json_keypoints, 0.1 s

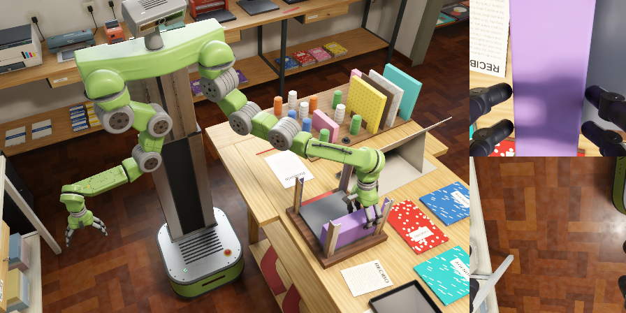R 128 -473 806, 2 -14 -99, 0 99 -14, 126, tips 18 -74 147, 18 74 147, -18 74 147, -18 -74 147. L 644 493 1001, 17 0 -98, -98 -1 -17, 62, tips 18 40 146, 18 -39 147, -18 -39 147, -18 40 147. Base. Camera 1173 -167 2070, -67 25 -70, 40 92 -6
{"right": {"points": [125.4, -456.5, 925.0, 128.3, -545.2, 816.1, 128.3, -400.4, 796.3], "thumb": [18.4, -73.9, 146.7], "index": [18.4, 73.7, 146.7], "middle": [-18.4, 73.7, 146.7], "ring": [-18.4, -73.7, 146.7]}, "left": {"points": [623.3, 492.9, 1119.5, 603.5, 492.8, 994.2, 684.8, 493.4, 1008.5], "thumb": [18.4, 39.5, 146.3], "index": [18.4, -38.9, 146.6], "middle": [-18.4, -39.4, 146.8], "ring": [-18.4, 40.0, 146.9]}, "base": [0.0, 0.0, 0.000]}

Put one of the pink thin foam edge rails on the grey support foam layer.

{"right": {"points": [125.4, -456.4, 925.1, 128.3, -545.1, 816.2, 128.3, -400.3, 796.4], "thumb": [18.4, -73.8, 146.7], "index": [18.4, 73.6, 146.7], "middle": [-18.4, 73.6, 146.7], "ring": [-18.4, -73.6, 146.7]}, "left": {"points": [623.7, 493.3, 1125.3, 604.0, 493.2, 1000.0, 685.0, 493.7, 1014.3], "index": [18.4, -38.8, 146.7], "middle": [-18.4, -39.3, 147.0], "ring": [-18.4, 39.0, 146.9]}, "base": [-0.1, 0.1, 0.000]}
